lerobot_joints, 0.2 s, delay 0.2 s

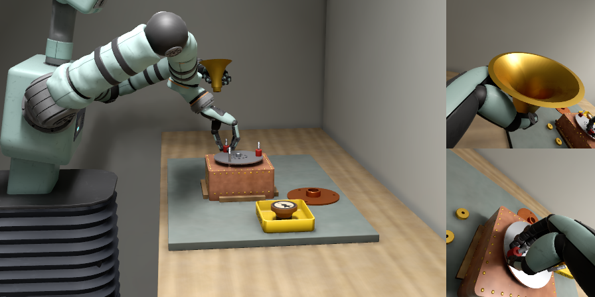R joints 128 48 -107 120 -135 90 -84, 492 -74 961, 4 2 -100, 94 -35 3, 8, tips 12 28 104, 21 49 105, 5 49 106. L joints 17 75 13 106 140 -56 50, 499 303 1078, 0 -95 -31, -100 0 0, 28, tips 13 -19 104, 20 -59 105, 5 -60 105. Torso joints 187. Base. Camera 349 -1661 1363, 8 97 -25, 100 -9 -1
{"right_j1.pos": 127.8, "right_j2.pos": 47.8, "right_j3.pos": -106.7, "right_j4.pos": 119.9, "right_j5.pos": -135.1, "right_j6.pos": 90.0, "right_j7.pos": -83.9, "right_grip.pos": 10, "right_thumb_x.pos": 12.2, "right_thumb_y.pos": 28.5, "right_thumb_z.pos": 103.9, "right_index_x.pos": 20.6, "right_index_y.pos": 49.2, "right_index_z.pos": 105.5, "right_middle_x.pos": 5.4, "right_middle_y.pos": 49.0, "right_middle_z.pos": 105.9, "left_j1.pos": 16.7, "left_j2.pos": 74.8, "left_j3.pos": 13.2, "left_j4.pos": 106.0, "left_j5.pos": 140.5, "left_j6.pos": -56.4, "left_j7.pos": 49.8, "left_grip.pos": 34, "left_thumb_x.pos": 12.8, "left_thumb_y.pos": -19.1, "left_thumb_z.pos": 104.1, "left_index_x.pos": 19.9, "left_index_y.pos": -58.8, "left_index_z.pos": 105.4, "left_middle_x.pos": 4.8, "left_middle_y.pos": -59.9, "left_middle_z.pos": 105.0, "t1.pos": 187.3, "forward.pos": 0.0, "left.pos": 0.0, "turn_left.pos": 0.0}

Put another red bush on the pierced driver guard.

{"right_j1.pos": 127.8, "right_j2.pos": 47.9, "right_j3.pos": -106.7, "right_j4.pos": 120.2, "right_j5.pos": -135.2, "right_j6.pos": 89.8, "right_j7.pos": -84.0, "right_grip.pos": 18, "right_thumb_x.pos": 12.0, "right_thumb_y.pos": 24.2, "right_thumb_z.pos": 104.0, "right_index_x.pos": 20.8, "right_index_y.pos": 51.8, "right_index_z.pos": 105.3, "right_middle_x.pos": 6.2, "right_middle_y.pos": 52.5, "right_middle_z.pos": 106.3, "left_j1.pos": 16.7, "left_j2.pos": 74.9, "left_j3.pos": 13.2, "left_j4.pos": 106.0, "left_j5.pos": 140.5, "left_j6.pos": -56.4, "left_j7.pos": 49.9, "left_grip.pos": 16, "left_thumb_x.pos": 13.8, "left_thumb_y.pos": -31.9, "left_thumb_z.pos": 101.2, "left_index_x.pos": 19.7, "left_index_y.pos": -53.3, "left_index_z.pos": 104.1, "left_middle_x.pos": 5.3, "left_middle_y.pos": -53.4, "left_middle_z.pos": 102.9, "t1.pos": 187.4, "forward.pos": 0.0, "left.pos": 0.1, "turn_left.pos": 0.0}
